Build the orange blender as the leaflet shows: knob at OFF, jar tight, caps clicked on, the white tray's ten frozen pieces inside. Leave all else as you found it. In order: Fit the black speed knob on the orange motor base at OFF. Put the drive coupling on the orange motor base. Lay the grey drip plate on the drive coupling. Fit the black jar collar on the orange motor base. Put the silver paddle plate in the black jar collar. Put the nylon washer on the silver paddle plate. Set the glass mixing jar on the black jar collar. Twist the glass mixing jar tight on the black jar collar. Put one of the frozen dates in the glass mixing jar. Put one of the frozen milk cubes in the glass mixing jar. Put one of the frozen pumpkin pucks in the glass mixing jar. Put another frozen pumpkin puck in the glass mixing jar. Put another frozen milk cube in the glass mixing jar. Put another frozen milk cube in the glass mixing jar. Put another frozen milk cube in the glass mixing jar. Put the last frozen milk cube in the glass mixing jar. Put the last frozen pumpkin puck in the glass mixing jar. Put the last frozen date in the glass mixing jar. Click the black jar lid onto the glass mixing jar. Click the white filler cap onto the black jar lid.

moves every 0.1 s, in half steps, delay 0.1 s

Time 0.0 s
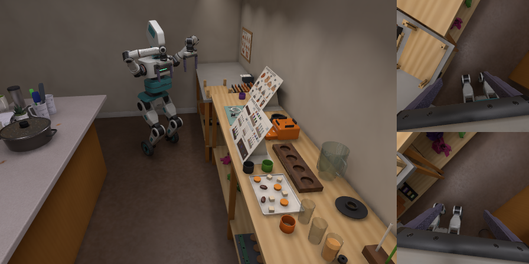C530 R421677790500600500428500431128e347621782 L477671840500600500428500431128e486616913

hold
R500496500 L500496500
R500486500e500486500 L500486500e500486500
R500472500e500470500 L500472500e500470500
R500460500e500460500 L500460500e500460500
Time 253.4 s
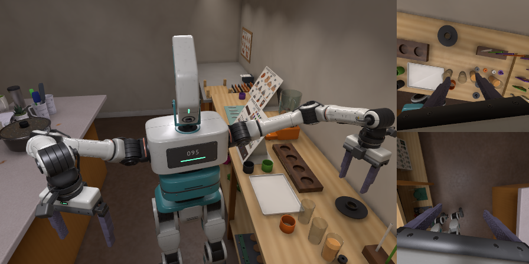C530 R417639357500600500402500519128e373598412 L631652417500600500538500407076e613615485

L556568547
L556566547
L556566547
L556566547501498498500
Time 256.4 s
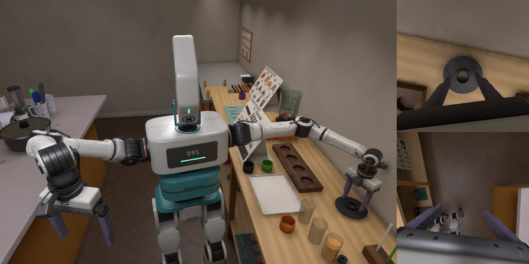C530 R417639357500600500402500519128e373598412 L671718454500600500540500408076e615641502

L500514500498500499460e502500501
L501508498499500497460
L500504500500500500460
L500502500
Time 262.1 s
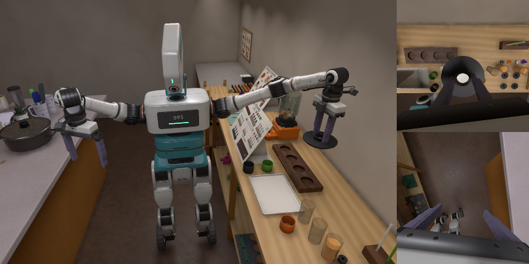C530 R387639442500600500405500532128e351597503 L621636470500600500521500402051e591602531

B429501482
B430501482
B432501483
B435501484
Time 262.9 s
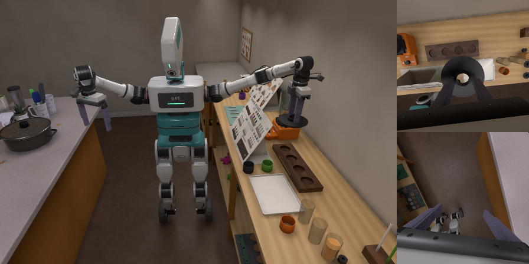C530 R371639514500600500409500542128e342597574 L607636516500600499510499401051e584602577

B455500489
B460500490
B466500491
B472500493
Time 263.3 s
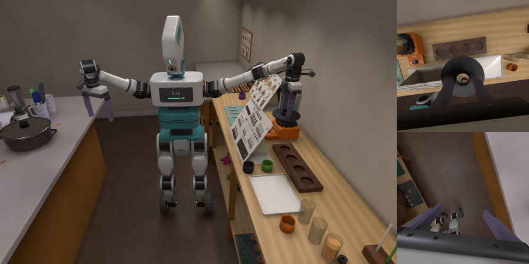C530 R367639536500600500411500545128e341597599 L604636531500600499507499400051e582602593

B479500495
B486500496
B492500498
B497500502
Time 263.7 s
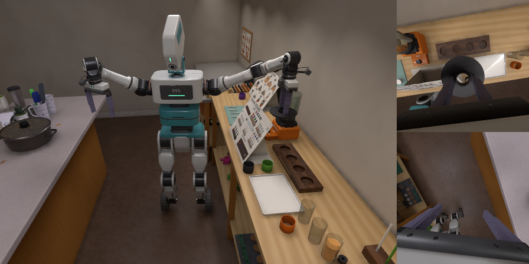C530 R366639546500600500411500546128e340597611 L603636537500600499506499400051e582602601

B500500512
B501500526
R503500499 L502500501 B501500540
L503500503 B501500552
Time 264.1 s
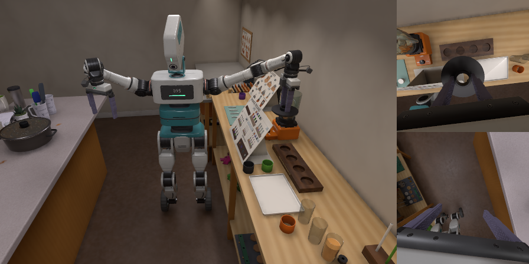C530 R370639542500600500410500543128e342597607 L606636542500600500509500400051e584602606

B501500561
R503500499 L501500503 B501500567
B501501571
B501501572
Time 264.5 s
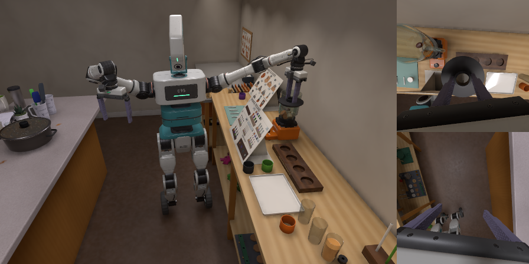C530 R395639525500600500403500523128e351597585 L626636574500600499530499404051e590602628

B501500570
B501500564
B501500555
R498500499 B500500544
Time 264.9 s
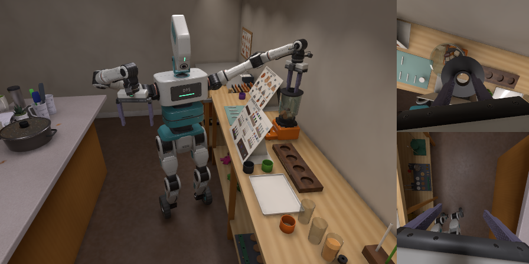C530 R419639515499600500400499505128e368597563 L637636606500600499547499412051e591602656

B500500531
R496500501 L499498497 B500500517
hold
R496500499 L497498495
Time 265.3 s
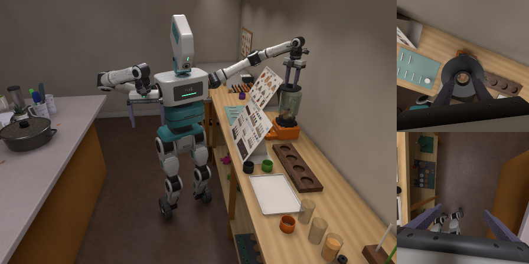C530 R433639511499600500400499495128e377597554 L641636624500600499556499417051e590602668

hold
hold
hold
L508484494
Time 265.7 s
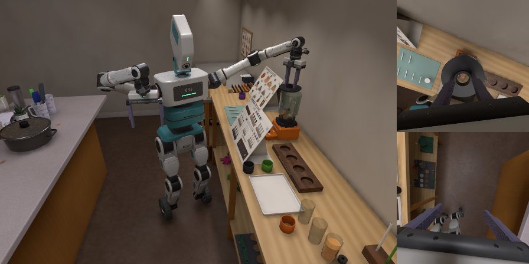C530 R432639511500600500400500495128e376597554 L640636623500600500555500417051e590602668

L516474490500502500500e486472451
L514492490e490482467
L508516494
L504518499
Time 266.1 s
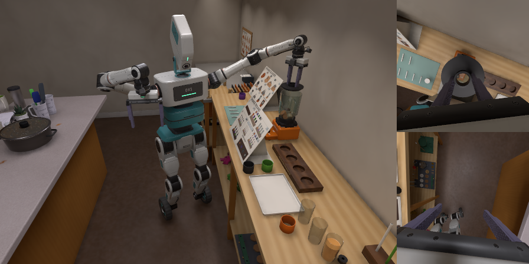C530 R432639511500600500400500495128e376597554 L643634621500600500555500416051e588599661

L502506501
hold
hold
hold
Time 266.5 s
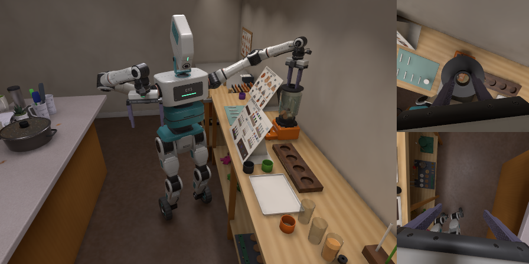C530 R432639511500600500400500495128e376597554 L643636621500600500555499416051e589600663

hold
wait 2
L501516503500502500500
L503530505501502503500
L503534505
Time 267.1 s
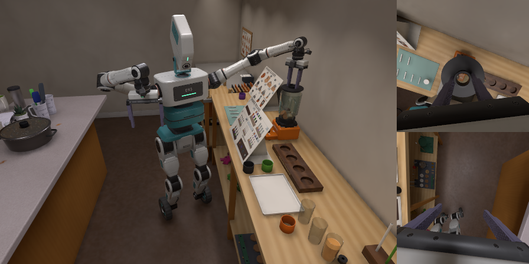C530 R432639511500600500400500495128e376597554 L643637621500600500554500416051e589600664

L500530500
L498528499
L500528500e508524520
L502530501
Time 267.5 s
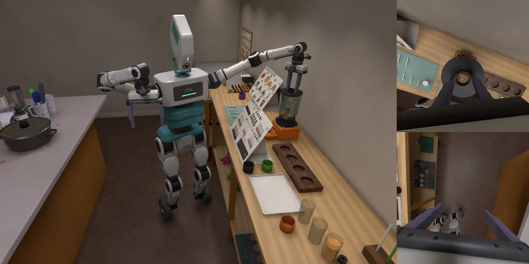C530 R432639511500600500400500495128e376597554 L643643622499600500554501416051e591604667

L502540501
L501540503501500503500
L501540503
hold
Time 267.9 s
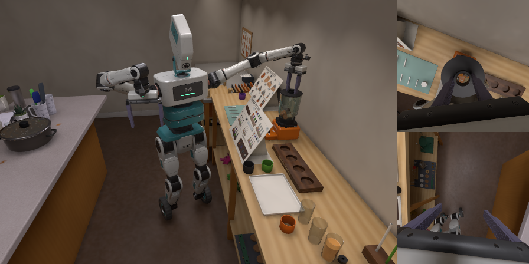C530 R431639511500600500400500495128e376597554 L643645621501600499554499416051e592606669

hold
L501528503
L499516502
L497506501
L498496499
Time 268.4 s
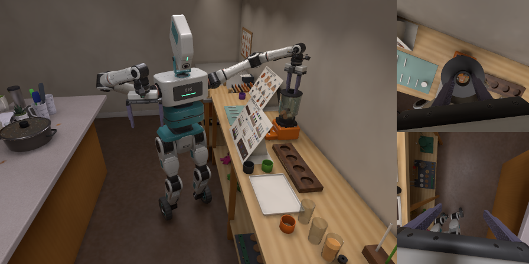C530 R432639511500600500400500495128e376598554 L643645621501600500554499416051e591606669

L498494499
hold
hold
L497494501501500503515
hold
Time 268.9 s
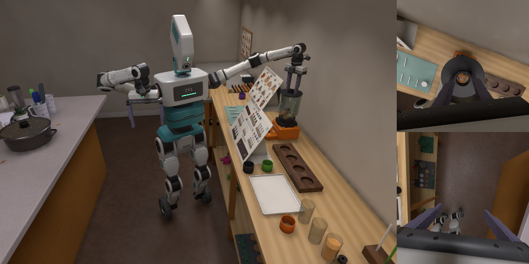C530 R432639511500600500400500495128e376597554 L643645621500600499554499416051e591606669

hold
L498494499502500501500
hold
hold
L499500502
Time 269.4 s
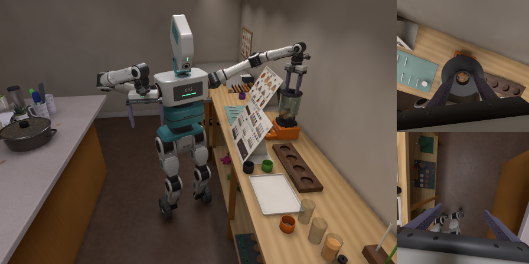C530 R432639511500600500400500495128e376597554 L643644621500600500554500416066e591605668

L499482502
L500462500500502500500
L499450497500508500500
L498448499502516501500e478464457
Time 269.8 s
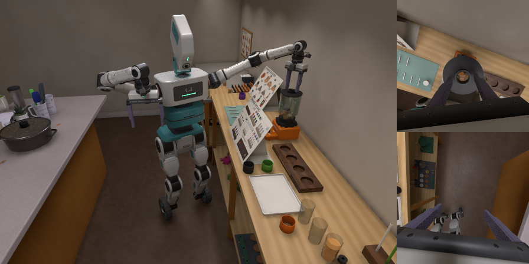C530 R432639511500600500400500495128e376597554 L643640621500600500553500415066e590603665

L500460500502518501500e477466461
L500472500500514500500e483478474
L502488501500508500500e489492488
hold
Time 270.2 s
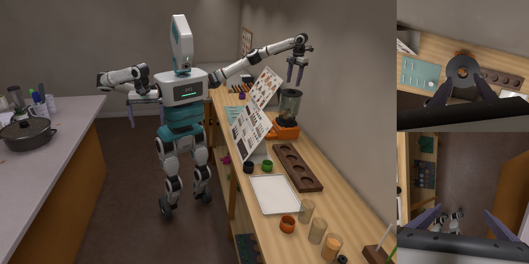C530 R432639511500600500400500495128e376597554 L643631621499600500543501410066e586597657

hold
hold
hold
B493500500
B482500500
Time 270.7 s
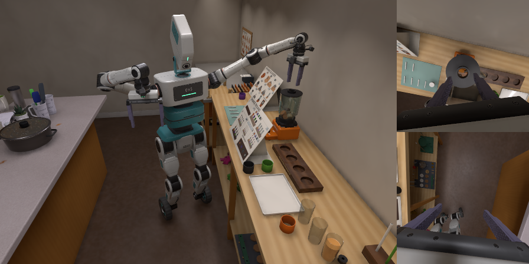C530 R432639511500600500400500495128e376597554 L643630621499600500542500409066e586596657

B469500500
B457500500
B448500500
B442500500
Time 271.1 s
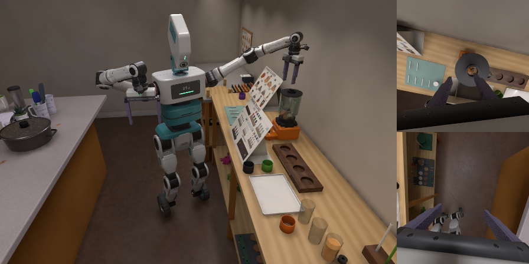C530 R426639522500600500400500495128e371597565 L637631632499600501542501409066e580596667

B439500500
B438500500
B439500500
L500500500 B444500500
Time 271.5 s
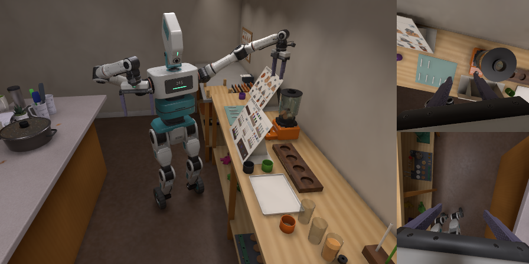C530 R414639545500600500400500495128e358597589 L625630656499600500542501409066e568596691

B451500500
L501502496500500500500 B461500500
L501502496 B473500500
B485500500
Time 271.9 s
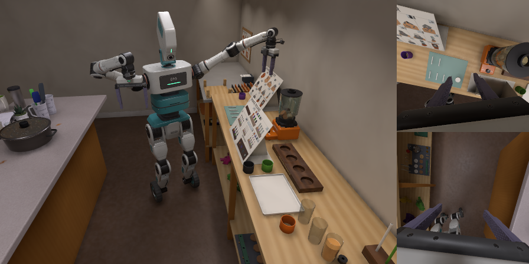C530 R403639565500600500400500495128e348597608 L614630676499600500542500409066e558596711

hold
hold
hold
hold
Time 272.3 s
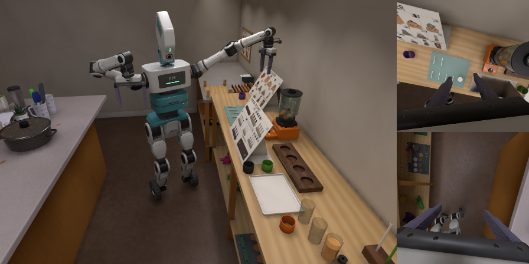C530 R402639568500600500400500495128e346597612 L613630679499600500542500409066e556596714

hold
hold
hold
L488522498
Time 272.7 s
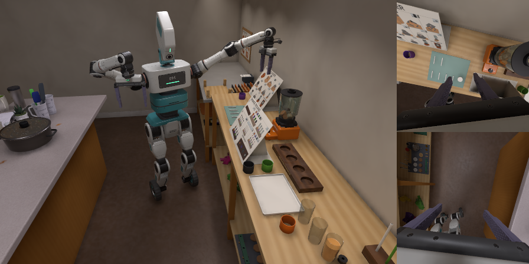C530 R402639568500600500400500495128e346597611 L613630679499600500542500409066e556596714

L473546498e524530571
L463570497e530554583
L454584494
L446590491
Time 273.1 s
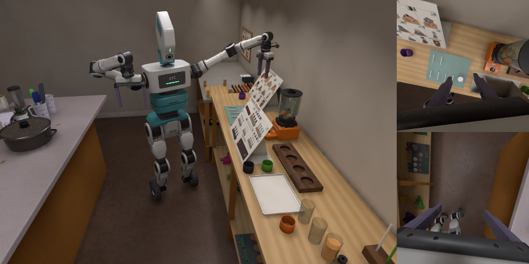C530 R402639568500600500400500495128e346597611 L608640678500600501542501409066e560602727

L444592490e517568552
L444592490e514568542
L447594494e507556538
L446594493e505552531
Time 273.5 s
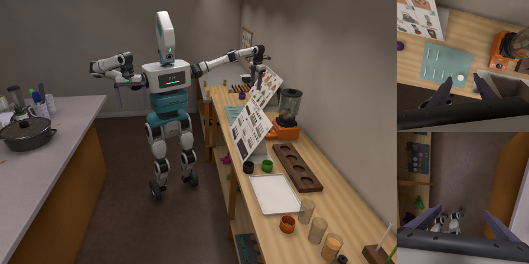C530 R402639568500600500400500495128e346597611 L596660676500600500542500409066e564617739

L446592493
L447592494
L447594494
L447592494
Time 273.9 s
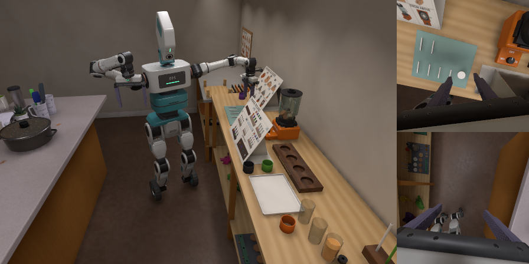C530 R402639568500600500400500495128e346597611 L586678675500600500542500409066e564627745

L452588493
L468574496
L486556498
L496530499498500499500
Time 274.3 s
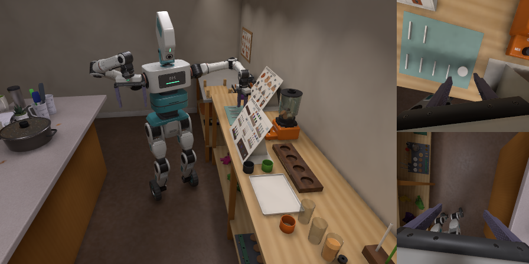C530 R402639568500600500400500495128e346597611 L575699673500600501542501409066e564632747

hold
hold
hold
hold
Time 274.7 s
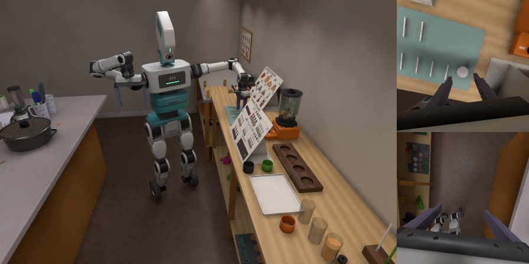C530 R402639568500600500400500495128e346597611 L574703673500600500542500409066e564633748

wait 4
L503500499
hold
hold
hold
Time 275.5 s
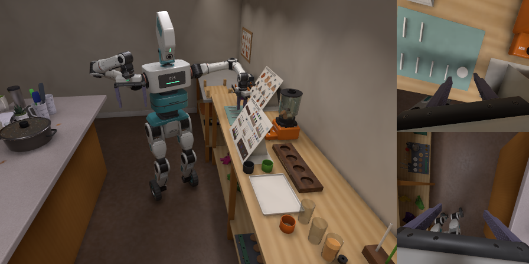C530 R402639568500600500400500495128e346597611 L575703673500600500542500409066e564633748

L499516502e503510499
L499534502e503514499
L501554503
L502562501500500500500
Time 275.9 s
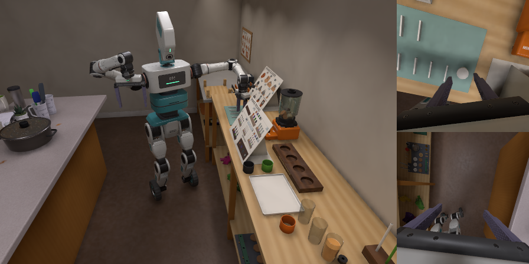C530 R402639568500600500400500495128e346597611 L575708673500600500542500409066e564634748

L500554500
L500540500
L500526500
L500516500500500500460
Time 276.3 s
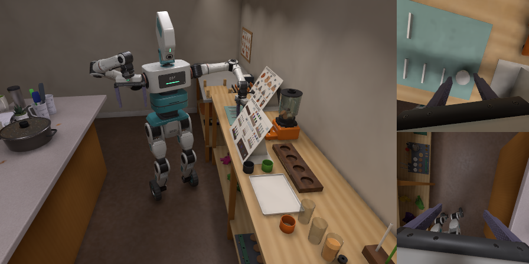C530 R402639568500600500400500495128e346597611 L575719674500600500542500409066e565635746

L500508500500500500460
L500504500500500500460
hold
hold
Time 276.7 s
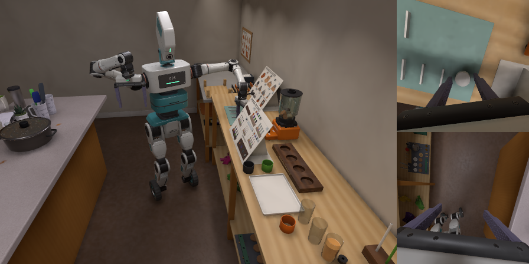C530 R402639568500600500400500495128e346597611 L575721674500600500542500409060e565635746

L501500498500500500460
L501500498500500500490
L500500500500500500490
L500500500500500500490
hold
L500500500
hold
L500496500
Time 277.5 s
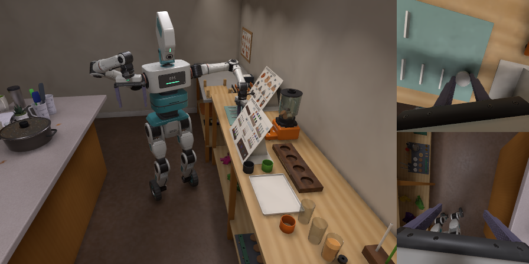C530 R402639568500600500400500495128e346597611 L575721673500600500542500409044e565635745

L500476500
L502452501
L511426504
L523408505
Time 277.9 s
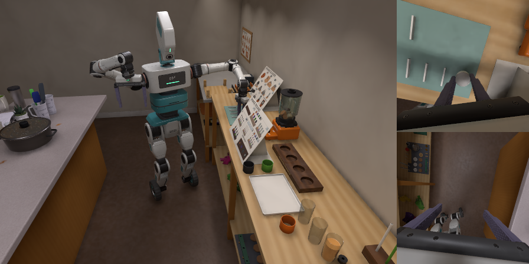C530 R402639568500600500400500495128e346597611 L575715673500600500542500409044e564635747

L530400505
L532400506
L534400507
L534402507
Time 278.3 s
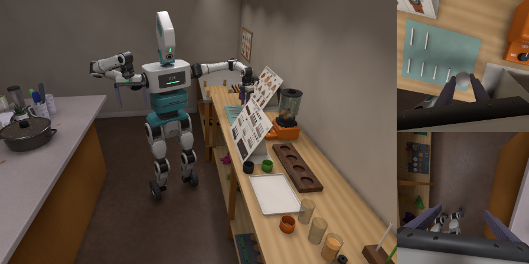C530 R402639568500600500400500495128e346597611 L582691675500600500542500409044e564633748

L532402506
L532402506
L534402507
L534402507
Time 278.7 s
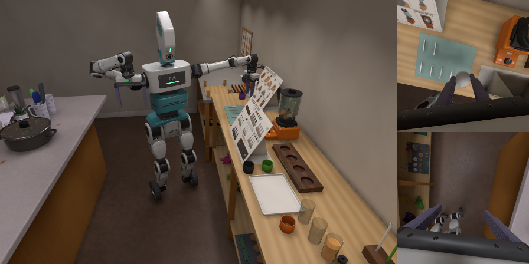C530 R402639568500600500400500495128e346597611 L589669676499600500542500409044e565628743

L532404504e495440471
L530406503e485418476
L531402508501500498500e477408474
L535404509e471408467
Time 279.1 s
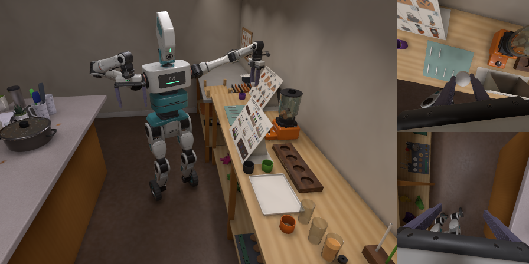C530 R402639568500600500400500495128e346597611 L596648677499600500542501409044e564616737

L547414511e469416452
L560430511e471432434
L561460511e482460433
L554486509e492486441
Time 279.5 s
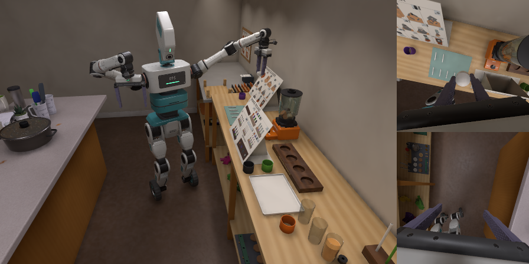C530 R402639568500600500400500495128e346597611 L606631680499600500542500409044e557598726

L534502507
L512504502
hold
hold
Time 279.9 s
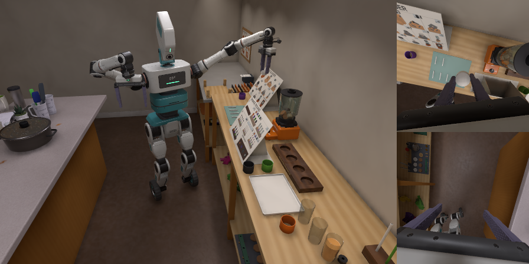C530 R402639568500600500400500495128e346597611 L612630681500600500542500409044e556596718

B501500500
B506500500
B517500500
B529500500
